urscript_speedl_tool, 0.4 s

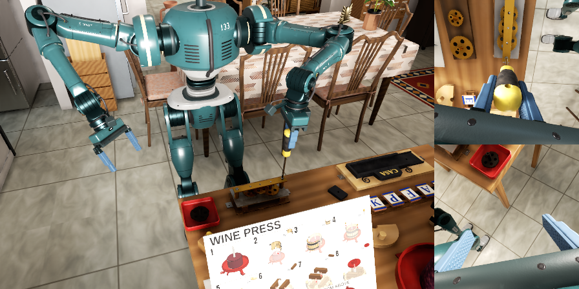R -312 639 758, 45 86 -24, -48 1 -87, 110. L 222 571 753, 0 100 1, -12 -1 99, 33. Base. Camera 816, -1 61 79, 100 1 0

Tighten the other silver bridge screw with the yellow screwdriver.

speedl(in_tool([0.000, 0.000, 0.000, 0.00, 0.00, 0.00]), a=5) # right
rq_move(0) # right
speedl(in_tool([0.000, 0.000, 0.015, 0.00, 0.00, 0.29]), a=5) # left
rq_move(255) # left
set_base([0.000, 0.000, 0.000])
